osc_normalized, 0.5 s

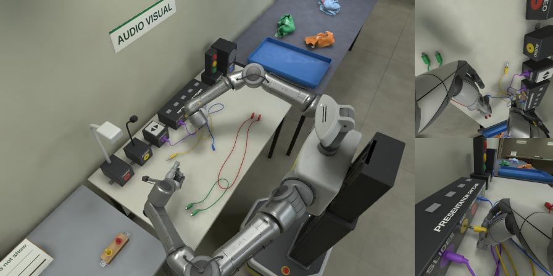R 736 -84 36, 50 -2 -86, -4 -100 0, 1, tips 18 38 122, 20 62 123, 7 49 67, -11 47 60. L 564 272 155, 30 -95 -8, 3 -7 100, 11, tips 17 -31 122, 18 -71 123, 7 -47 80, -11 -44 71. Base. Camera 95 737 1206, 34 -51 -79, -83 -56 0

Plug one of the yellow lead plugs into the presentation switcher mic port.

[0.110, 0.001, -0.003, 0.000, 0.000, 0.000, 1.00, -0.001, 0.009, -0.005, 0.005, -0.006, -0.005, 0.000, 0.000, 0.000, 0.000, 0.000, 0.000, 0.000, 0.000, 0.000, 0.000, 0.000, 0.000, 0.78, 0.000, 0.000, 0.000, 0.000, 0.000, 0.000, 0.000, 0.000, 0.000, 0.000, 0.000, 0.000, 0.000, 0.000, 0.000]
